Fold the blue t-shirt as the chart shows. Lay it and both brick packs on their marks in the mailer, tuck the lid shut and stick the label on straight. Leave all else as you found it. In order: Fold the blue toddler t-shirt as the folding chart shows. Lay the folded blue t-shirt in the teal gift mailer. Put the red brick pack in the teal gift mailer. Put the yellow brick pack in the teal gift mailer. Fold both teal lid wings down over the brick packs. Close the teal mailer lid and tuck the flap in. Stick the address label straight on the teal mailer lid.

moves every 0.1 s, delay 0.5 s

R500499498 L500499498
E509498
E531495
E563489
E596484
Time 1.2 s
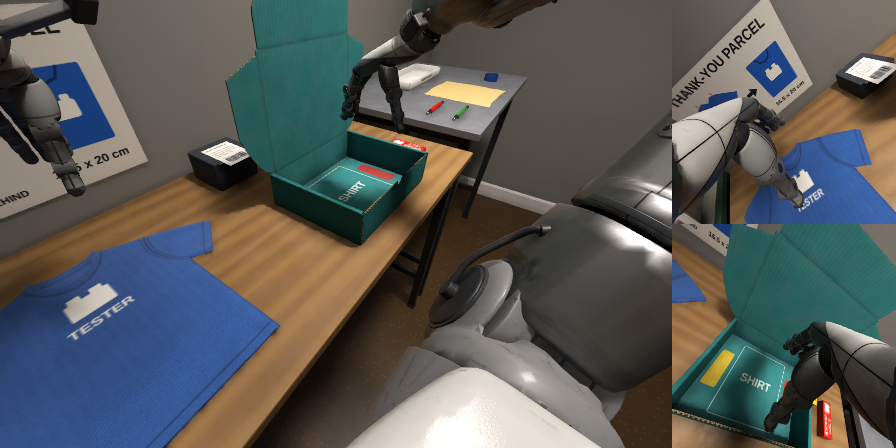C541 R517550386500600500426500567104t509490633i525612635m507613635r489613631e590480305 L416543328500600500574500433104t509510633i525388635m507387635r489387631e385505241 E452540

L500499499 E622479
E637476
E638476
E626478
E601483
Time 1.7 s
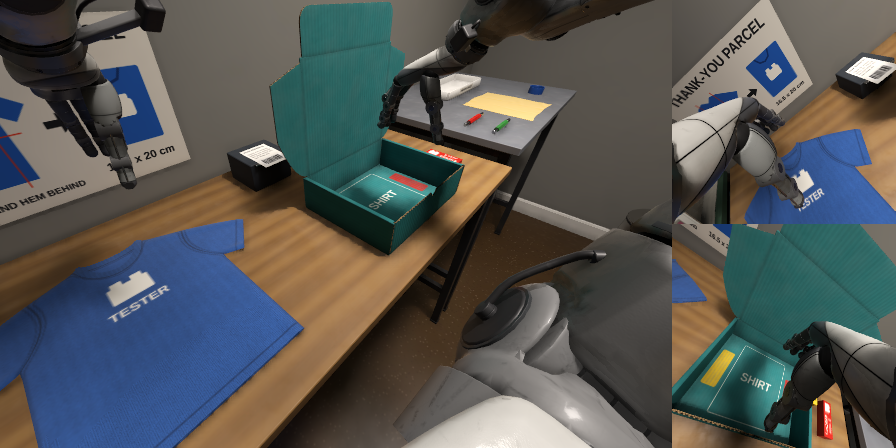C538 R552551378500600500442500582104t509490633i525612635m507613635r489613631e604481283 L440544343500600500558500418104t509510633i525388635m507387635r489387631e390506265 E465538

E567489
hold
hold
hold
hold
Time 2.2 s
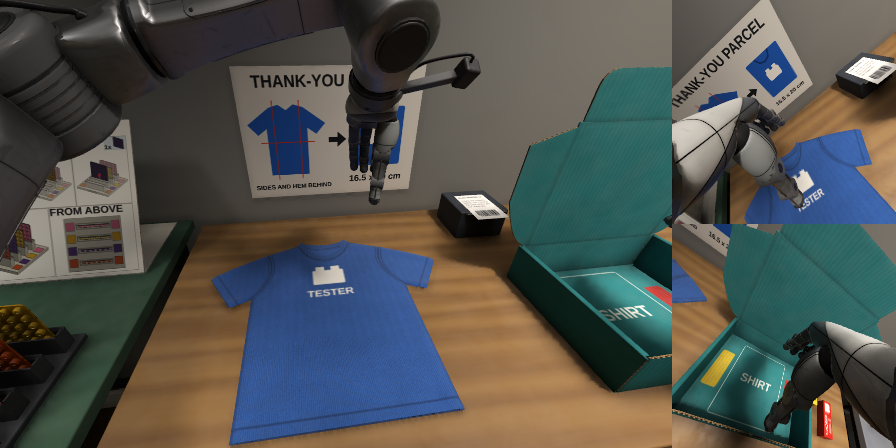C532 R637554308500600500509500600104t509490633i525612635m507613635r489613631e616484202 L530547354500600500491500400104t509510633i525388635m507387635r489387631e441508326 E505531

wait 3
E496510
E488534
E479560
E474575
E477566
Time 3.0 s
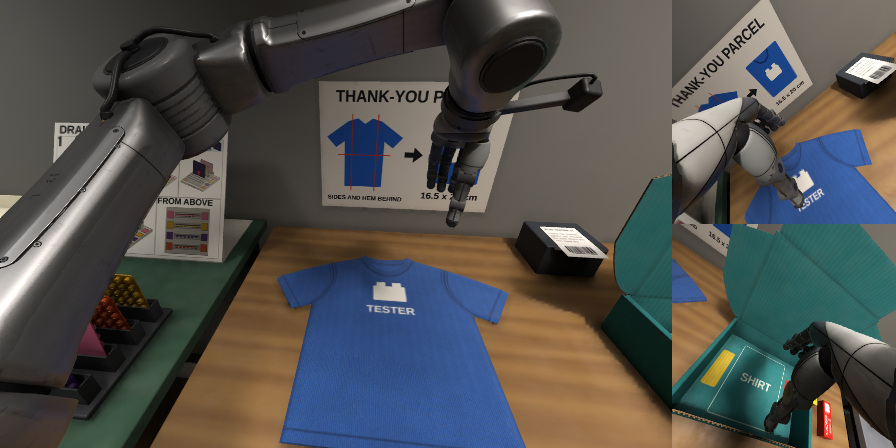C530 R646555291500600500521500598104t509490633i525612635m507613635r489613631e612484187 L545547349500600500479500402104t509510633i525388635m507387635r489387631e454509333 E512530

hold
hold
hold
hold
hold
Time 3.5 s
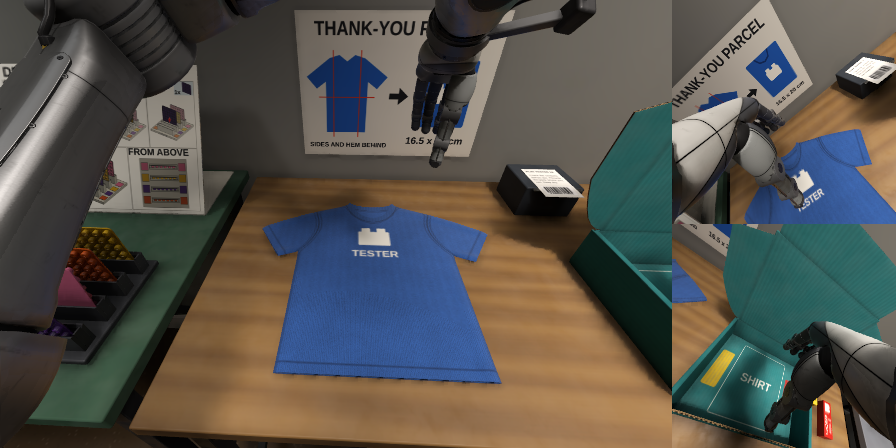C544 R640549306500600500512500599104t509490633i525612635m507613635r489613631e615478200 L534541355500600500488500401104t509510633i525388635m507387635r489387631e445503330 E507544

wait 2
E495497
E475486
E443467
E409446
E384430
E371423
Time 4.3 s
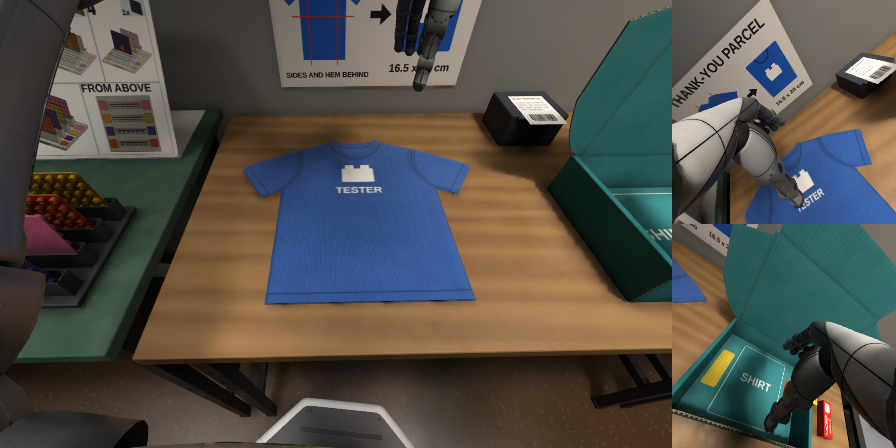C550 R637547312500600500509500600104t509490633i525612635m507613635r489613631e616476205 L530539357500600500492500400104t509510633i525388635m507387635r489387631e441501330 E505550

E375425
E394436
E426456
hold
hold
